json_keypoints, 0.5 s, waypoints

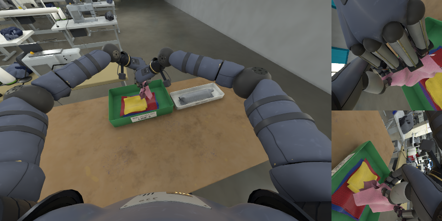R 615 120 217, 43 14 -89, -28 96 2, 0, tips 16 44 122, 21 59 125, 4 57 125, -13 54 122, -27 56 109. L 714 149 217, 44 11 -89, -28 96 -2, 0, tips 16 -44 122, 21 -58 125, 5 -60 125, -13 -55 122, -27 -57 109. Base. Head 0 52. Camera 125 0 618, 61 0 -79, 0 -100 0
{"right": {"points": [563.2, 103.3, 324.1, 617.8, 110.8, 217.0, 612.2, 130.0, 217.4], "thumb": [16.2, 43.9, 122.0], "index": [21.4, 58.7, 125.2], "middle": [4.1, 57.1, 124.6], "ring": [-12.5, 53.8, 121.9], "little": [-27.0, 55.5, 108.9]}, "left": {"points": [660.7, 135.8, 323.5, 710.7, 158.2, 216.3, 716.3, 138.8, 216.8], "thumb": [16.3, -43.7, 121.6], "index": [21.2, -58.3, 124.7], "middle": [4.6, -59.6, 124.7], "ring": [-12.8, -54.7, 121.7], "little": [-27.0, -56.8, 109.5]}, "base": [0.0, 0.0, 0.000], "head": [-0.002, 0.909]}

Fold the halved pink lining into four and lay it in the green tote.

{"right": {"points": [565.0, 111.2, 302.0, 619.8, 118.8, 195.0, 614.2, 138.0, 195.4], "thumb": [16.9, 56.0, 116.9], "index": [20.6, 47.9, 121.2], "middle": [4.5, 53.6, 123.3], "ring": [-12.1, 53.1, 121.4], "little": [-27.1, 55.4, 108.9]}, "left": {"points": [662.7, 143.8, 301.5, 712.7, 166.3, 194.3, 718.4, 146.7, 194.8], "thumb": [17.1, -54.1, 117.2], "index": [20.6, -49.4, 121.6], "middle": [4.2, -56.3, 123.1], "ring": [-12.8, -55.1, 121.7], "little": [-27.1, -57.1, 109.5]}, "base": [0.0, 0.0, -0.001]}
